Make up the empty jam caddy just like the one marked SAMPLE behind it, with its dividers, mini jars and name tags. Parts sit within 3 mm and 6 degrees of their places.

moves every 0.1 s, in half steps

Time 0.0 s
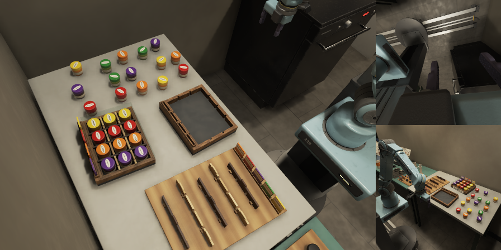C557 R597662454500600500447500585072e637569397

hold
R498500493500498500500
R493500480500494500460
R485506456500486500460
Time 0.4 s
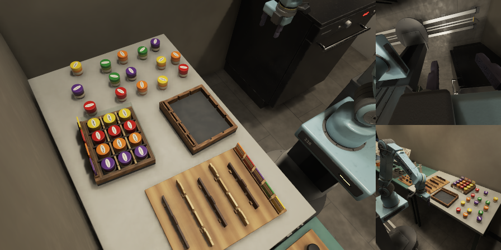C557 R596662451500600500444500583060e638568396

R477514431500476500460
R471522409500468500470
R466528395500464500500
R463530388500462500500
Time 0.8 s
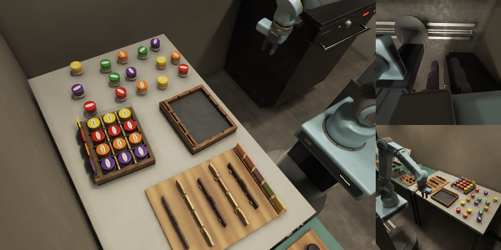C557 R590667431500600500426500567023e640567390

R462532387500460500500
R463532388500460500500
R463534388499462502500
R463534385499462502500
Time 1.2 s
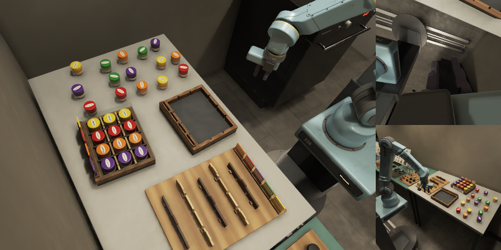C557 R582673410500600500411500546023e637567385

R463534385498462499500
R463536385498462499500
R463536388499462502500
R462536387499462502500
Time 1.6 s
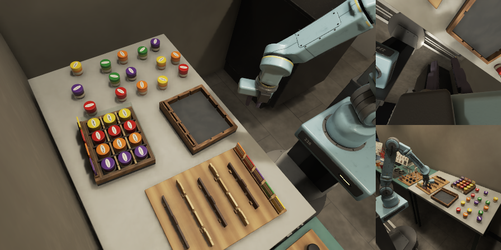C557 R573682382500600500401500515023e629570378

R462536387500462500500
R463536388500462500500
R465536389499462502500
R462538387499460502500
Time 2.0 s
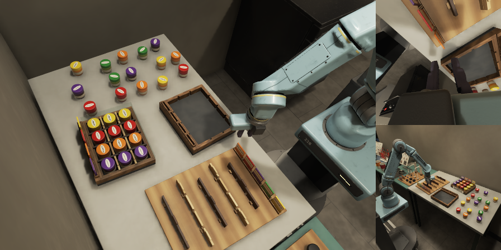C557 R566689361500600500401500489023e618576369

R462538390499462502500
R463538388499462502500
R464538391500462500500
R466538398500470500500
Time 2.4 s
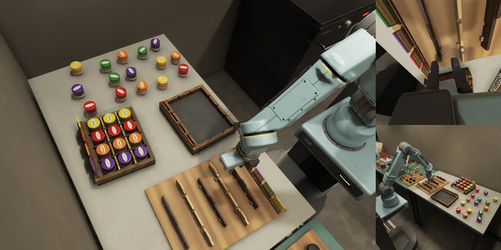C557 R558697337500600500408500461023e607585357

R469536407499482502500
R477528431
R485520459e488524469
R493510482e494512481
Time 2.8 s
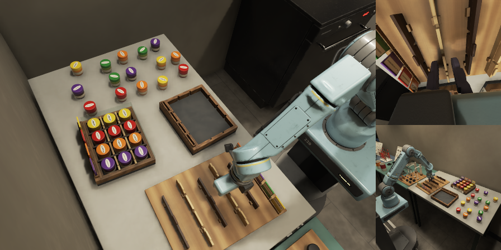C557 R553703322500600500411500453023e602593348

R498504493500500500500e498506493
R498502499e498502499
hold
R500500500
hold
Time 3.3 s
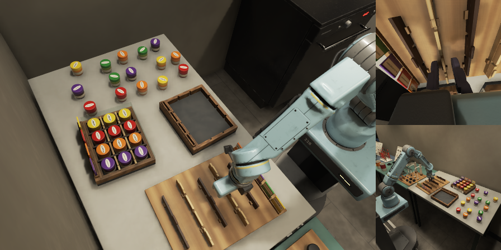C557 R552704321500600500412500453023e601594347

hold
R499518502
R498536503
R499544502
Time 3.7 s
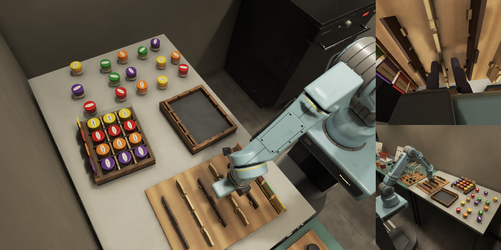C557 R552709321500600500411500454023e599596346

R500542500
R498530499
R494518498
hold
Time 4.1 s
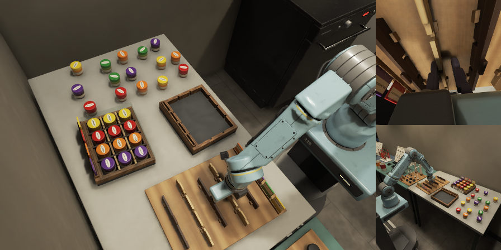C557 R551715321500600500412500453023e596600345

hold
R500500500500500500477
hold
hold
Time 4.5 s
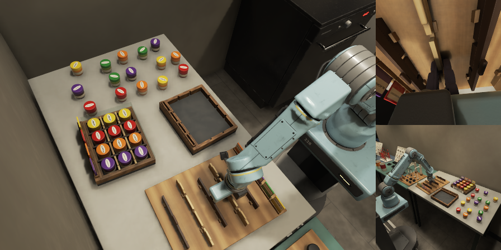C557 R551715321500600500412500453010e596600345

hold
hold
hold
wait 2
R503490500
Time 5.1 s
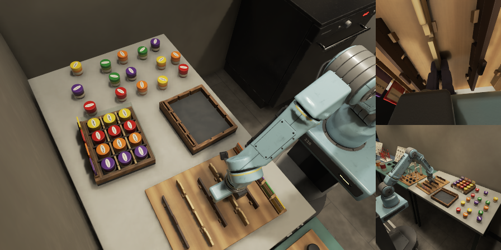C557 R551715321500600500412500453005e596600345

R503478500
R502458501
R502442501
R500436500
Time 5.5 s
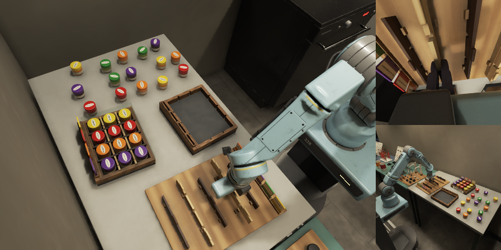C557 R551705321500600500411500454005e600595347

R498440499
R498452499
R500468500
hold
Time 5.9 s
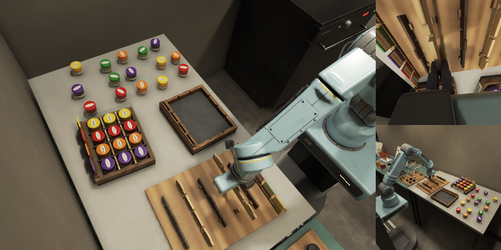C557 R551696321500600500411500454005e604590349

R500496500
hold
R500500500
B500499500
B500492500
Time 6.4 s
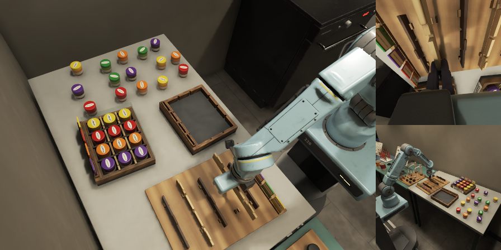C557 R551696321500600500411500453005e604590349

B500479500
B500464500
B500453501
B500446501
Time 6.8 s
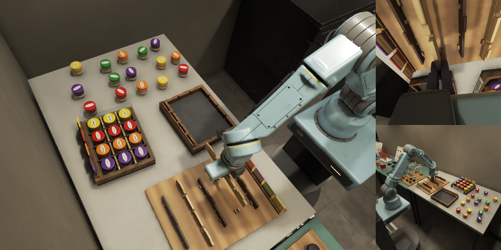C557 R544696332500600500412500453005e597590361

B500444500
B500447500
B500455500
B500466501
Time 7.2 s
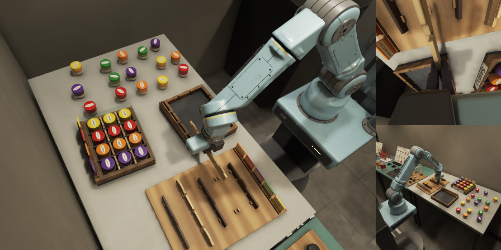C557 R532696351500600500412500453005e585590380

B500480501
hold
hold
hold
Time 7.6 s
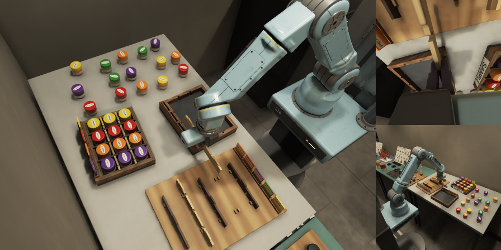C557 R529696355500600500412500453005e582590384

hold
hold
hold
R499496512
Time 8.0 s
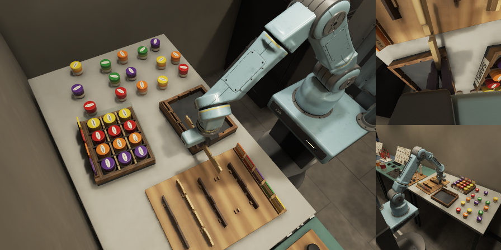C557 R529696355500600500412500453005e582590384

R497492528498498503500
R492494554495496506500
R490500580496496509500
R489508602496494509500
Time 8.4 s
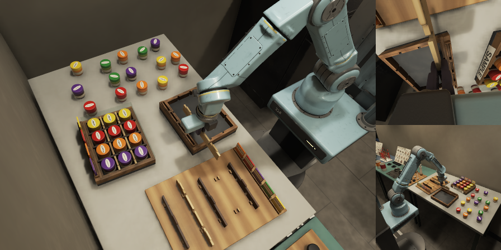C557 R528695369495600497413494451005e583587392

R488516610494494511500
R487524605493494510500
R489528589494496508500
R494526558498498506500
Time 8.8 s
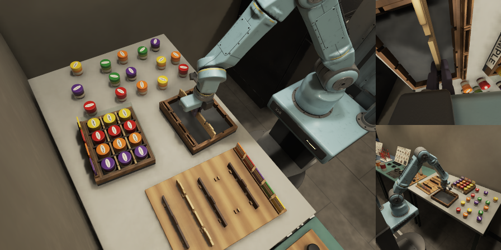C557 R526701390489599493416487448005e580586407

R497520528
R500512510
R499506504
R499502502
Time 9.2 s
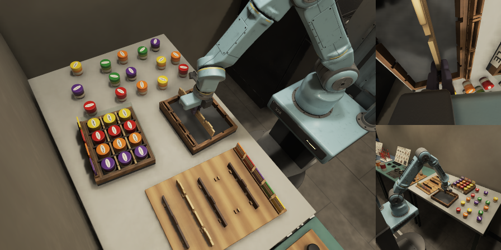C557 R526703392488599493416486448005e579587409

hold
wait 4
R499510502
R499518502498500499500
R497522500
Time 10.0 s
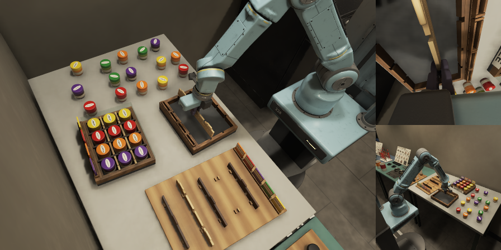C557 R525705392488599493416486448005e577588409

R500522500
R500518500
R500510500
R502504501
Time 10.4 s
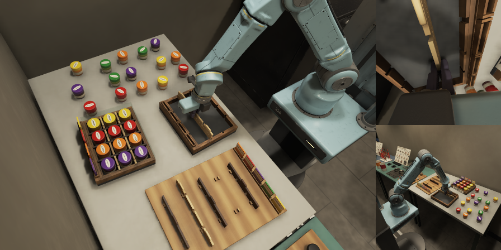C557 R525708392488599493416486448005e575591409

R505504504
R506504505501500498500
R505506504504500495500
R502506501506500489500
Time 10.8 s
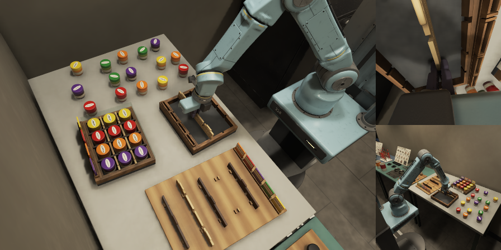C557 R526709393489599493416487447005e575591409

R500506500509500484500
R500506500511500486500
R500504497508500489500
hold
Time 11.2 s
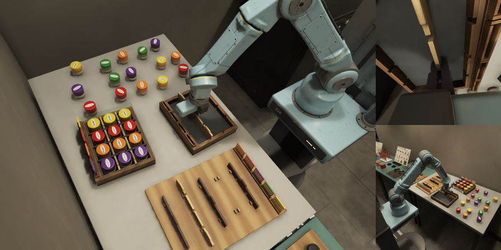C557 R526710392499600500415499447005e573593405

R500500500501500498500
hold
hold
R500512500
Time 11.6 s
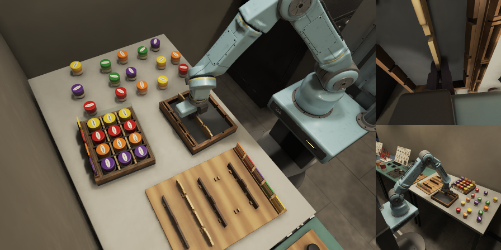C557 R525710392500600500415500447005e573593404

R502522501
R502522501
R502514501
R503510500
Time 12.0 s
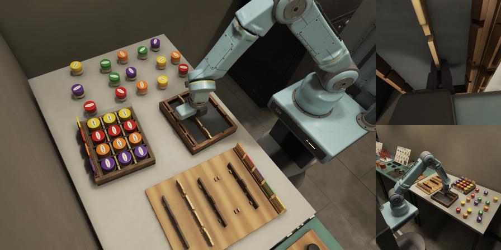C557 R526714392500600500415500447005e570596404

R504508498
hold
hold
R500500500500500500500
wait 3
R500500500500500500513
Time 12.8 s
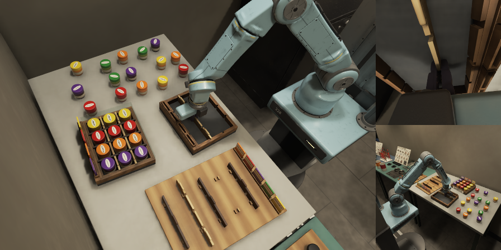C557 R526714392500600500415500447006e570596404

hold
hold
hold
R500498500
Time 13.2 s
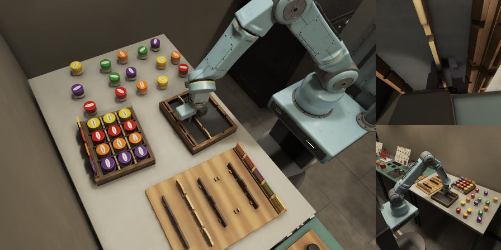C557 R526714392500600500415500447019e570596404

R506490499
R507478500501500498500
R506462499
R501452488
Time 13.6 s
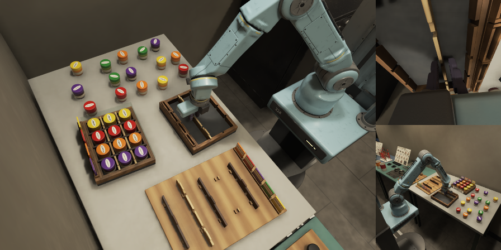C557 R527708392500600501415500447019e573593404

R500458463
R498470432498502499504
R499480404
R499486387500502500500
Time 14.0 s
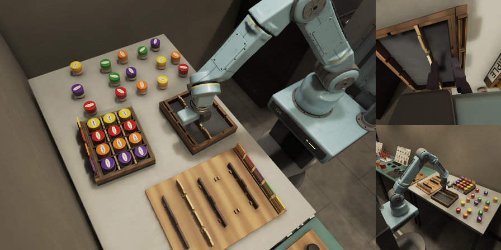C557 R526702376500600500415500448023e577590398

R498494379500504500500
R498498379500504500500
R498500379
R499502377500502500500
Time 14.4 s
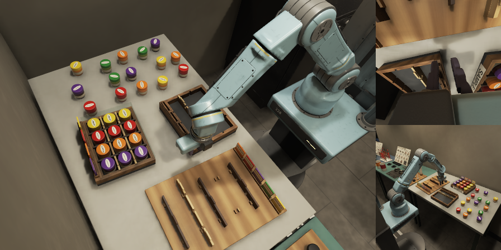C557 R526701349500600500414500450023e577595383

R499506377500504500500
R499506380499504502500
R499508377499504502500
R499512384
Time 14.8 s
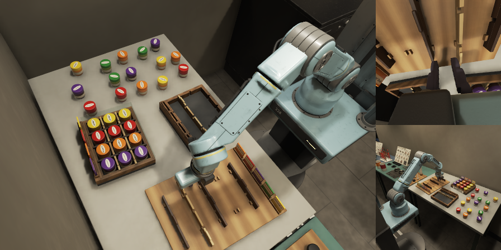C557 R525703323500600500412500452023e577604368

R498514396500502500500
R499512417
R501512446
R500510470
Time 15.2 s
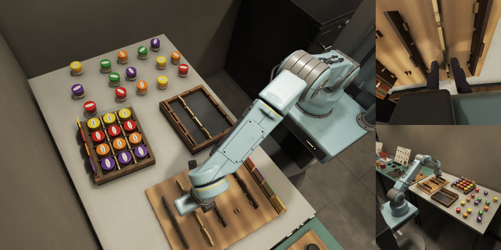C557 R525705308500600500412500453023e577615357

R500506487
hold
R500500500
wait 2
R496512499498502499500
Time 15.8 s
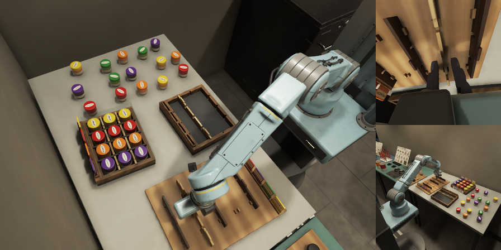C557 R525706306500600500412500453023e577616356

R491522498
R493534500e496522489
R498536499
R500530497
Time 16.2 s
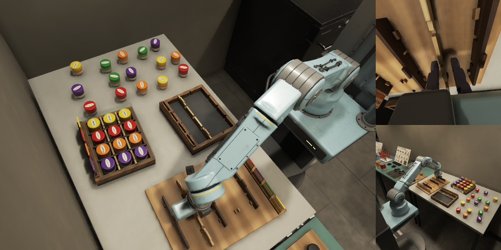C557 R524713306500600499411500454023e575621354

R494518498
hold
hold
R500500500500500500477
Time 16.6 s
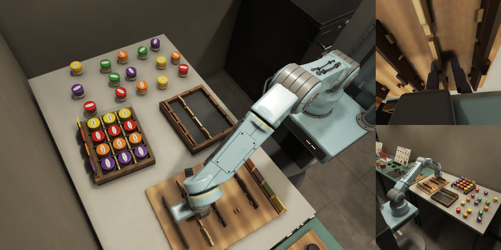C557 R523715306501600499411500454023e575623354

hold
hold
hold
hold
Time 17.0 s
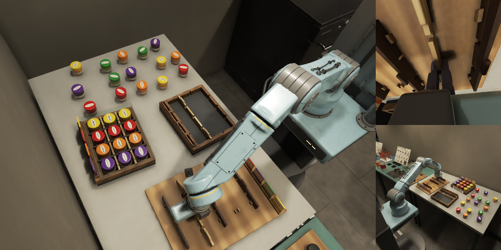C557 R523715306501600499411500454005e575623354

hold
hold
hold
R500486500
R499470502
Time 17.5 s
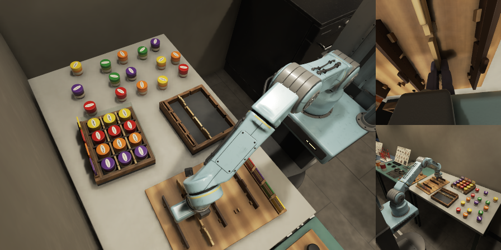C557 R523713306500600499411500454005e575622354

R501452506
R502444517
R507448550499498502500
R511456586498498503500
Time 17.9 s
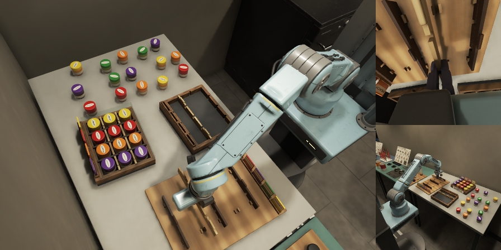C557 R524702313499600499412499453005e577613359

R515468611496498505500
R518478620498496506500
R518486623498496503500
R517490622498498503500
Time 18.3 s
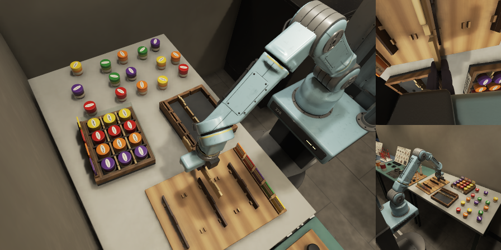C557 R528698339496600496413495451005e581596375

R514494625496498505500
R517498625496496505500
R519502626499496504500
R517504625499498504500
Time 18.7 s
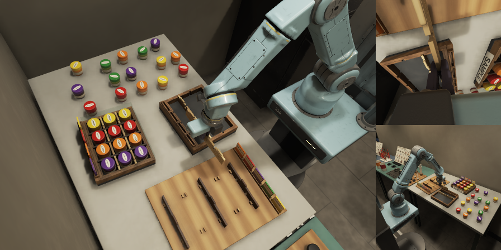C557 R532697363492600494414491449005e584586392

R515508624496498505500
R515510624496498505500
R515514614498498503500
R513516597499498502500
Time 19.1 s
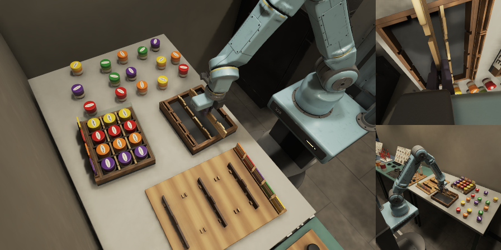C557 R535700389489599492416486448005e585582409

R508516566
R507514535
R504510515
R500506507
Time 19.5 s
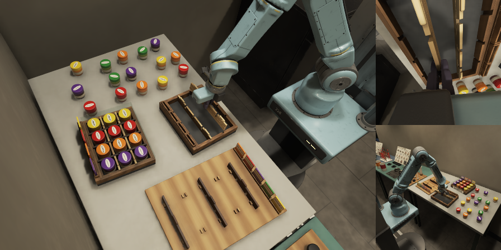C557 R537703399489599492416486448005e584583415

R499502504
hold
hold
hold
hold
